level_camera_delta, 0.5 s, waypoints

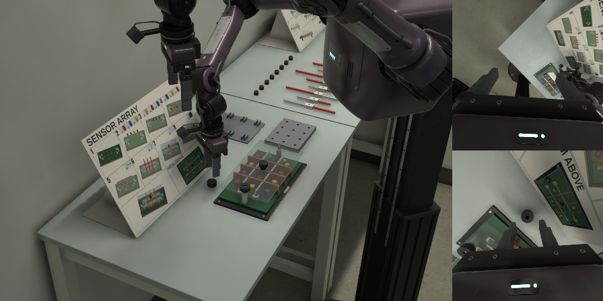R -36 1051 1450, 0 100 0, -45 0 89, 42. L -96 630 1148, 0 100 0, -30 0 95, 110. Base. Camera 1967, 0 56 83, 100 0 0

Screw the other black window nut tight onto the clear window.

R499548499500496501500 L499500500500500500500 B500500500
